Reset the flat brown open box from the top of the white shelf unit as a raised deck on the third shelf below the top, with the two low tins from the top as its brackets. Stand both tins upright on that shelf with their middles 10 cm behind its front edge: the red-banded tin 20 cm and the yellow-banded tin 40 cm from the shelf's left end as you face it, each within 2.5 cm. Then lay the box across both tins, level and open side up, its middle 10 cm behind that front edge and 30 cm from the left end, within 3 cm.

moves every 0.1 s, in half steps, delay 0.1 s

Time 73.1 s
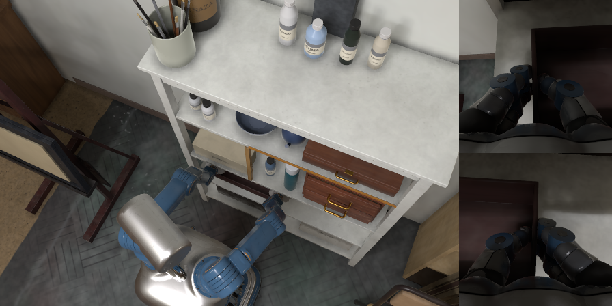C566 R527999448530572562590501456000t500487616i515509620m485509620e506971374 L447999487530572562590500457000t500511615i515489620m485489620e417968421

hold
hold
R504496502
R502500502 L502502498
R500506500 L502506498
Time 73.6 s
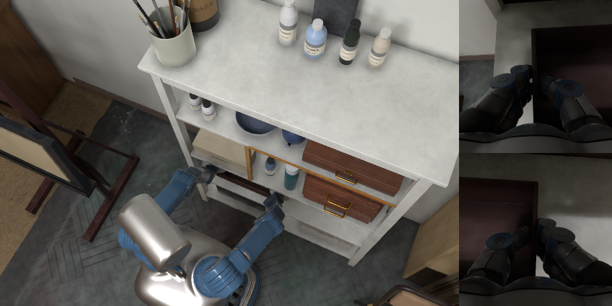C566 R528999449530572562590500456000t500487616i515509620m485509620e505972374 L448999488530572562590500457000t500511615i515489620m485489620e417969421

R500508500 L502510498
R500508500 L502510498
R498510500 L500510498
R498508500 L502508498
R500498500500500500500 L500498498500500500500
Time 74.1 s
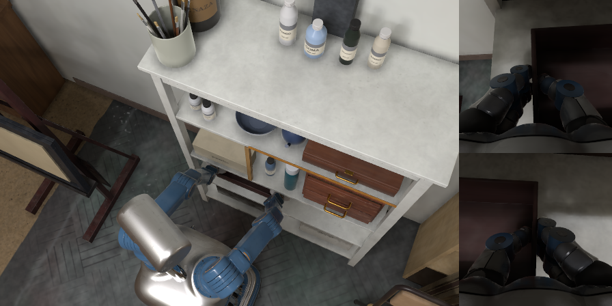C566 R528999450531572562590500456000t500487616i516509620m485509620e502976374 L448999488530572562590500457000t500511615i515489620m485489620e415973419

hold
R500498500
hold
hold
Rt500521482i500485491m500486492
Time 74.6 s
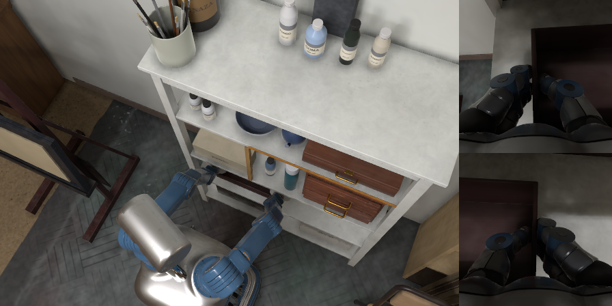C566 R528999449531572562590500455000t500487616i515509620m485509620e503975374 L448999488530572562590500457000t500511615i515489620m485489620e416973419

R500500500t500517487i500489494m500489494 L502498500t500488492i500515491m500516490
R500500500500498502500t500506496i500496498m500497498 Lt500496497i500505497m500506497
Rt500499500i500501500m500501500 Lt500501500i500499499m500499499
Rt500499500i500500497m500503499 Lt500501500i500498498m500497498
Rt500499499i500501496m500504498 Lt500502500i500496499m500496499
Rt500498499i500504497 Lt500502500i500498498m500497498
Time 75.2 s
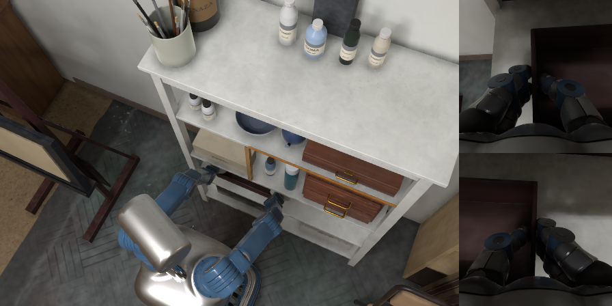C566 R528999449530572562590501456003t500484616i515509620m485510620e503975373 L448999488530572562590500457003t500513615i515487620m485487620e416973419

Rt500495499i500510497m500510497 Lt500506500i500493500m500495498
Rt500488500i500517499m500516498 Lt500512500i500488499m500488499
Ri500516499m500516500 Lt500512500i500489499m500490499
Rt500493501i500511501m500510501 Li500493499
Rt500497500i500505501m500505501
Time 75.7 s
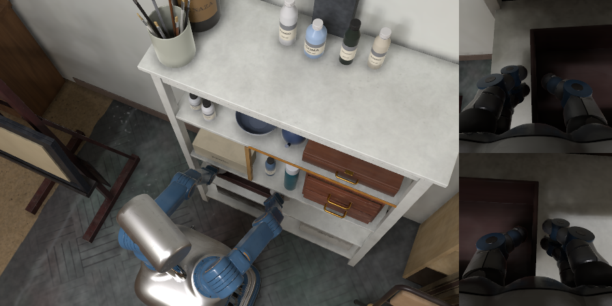C566 R528999450530572562590501456023t500476616i515521616m485521617e503975373 L448999488530572562590500457021t500522615i515478618m485478618e415973419

hold
R500498500
R500492498 L498494498
R498484496 L498486496
R497474492 L497472492
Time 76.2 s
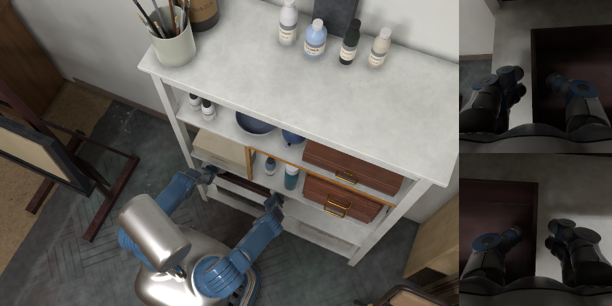C566 R528999449530572562590501456030t500473616i515526617m485526618e504974374 L448999488530572562590500457029t500526615i515475618m485475617e416972419

R493466487 L493466487
R490464479 L490464479
R483466466 L485466466
R477476451 L477474451
R470486441 L470486439e511464507
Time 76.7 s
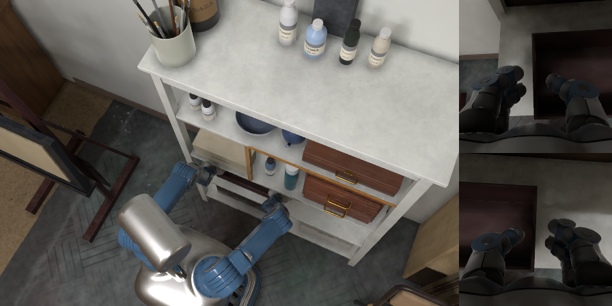C566 R525999443530572562590501456030t500473616i515526617m485526618e513962375 L445999482530572562590500457029t500527615i515475618m485475617e419958425

R463494428 L463494428e514478501
R462498420 L460498419
R459500413 L459500413
R457500413 L459500413
R460500419 L462500420
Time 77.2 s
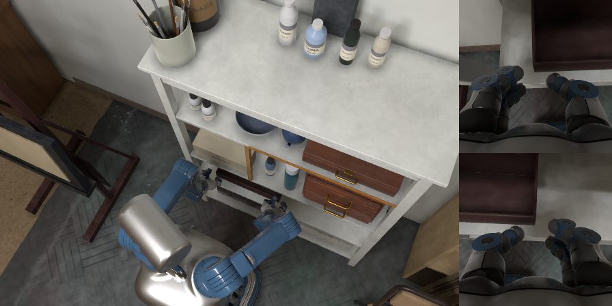C566 R515999424530572562590501456030t500473616i515526617m485526618e521958369 L436999463530572562590500457029t500527615i515475618m485475617e421951426

R467502432e507508487 L467502432e505510494
R477502451 L475502451
R485500468 L485500468
R492500485 L494500485
R496500496
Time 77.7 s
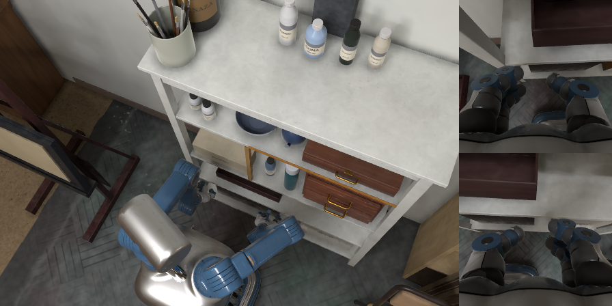C566 R507999408530572562590501456030t500473616i515526617m485526618e524959365 L428999446530572562590500457029t500527615i515475618m485475617e422953426

R500500500
hold
hold
hold
hold
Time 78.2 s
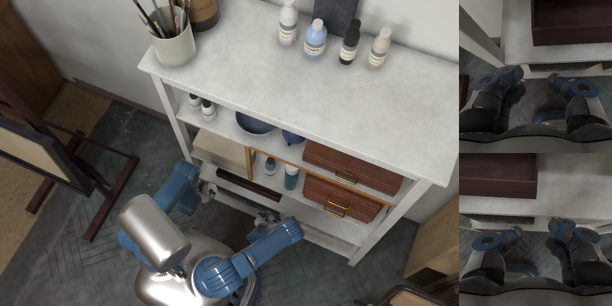C566 R507999408530572562590501456030t500473616i515526617m485526618e524959365 L428999446530572562590500457029t500527615i515475618m485475617e422953426

hold
hold
hold
hold
hold
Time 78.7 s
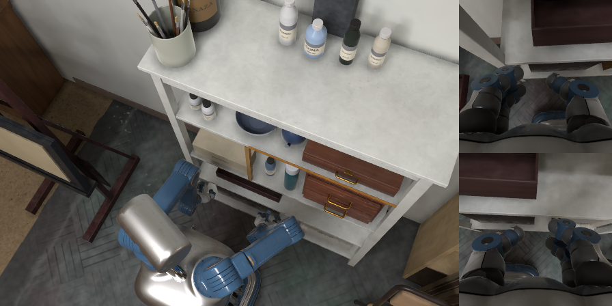C566 R507999408530572562590501456030t500473616i515526617m485526618e524959365 L428999446530572562590500457029t500527615i515475618m485475617e422953426

done
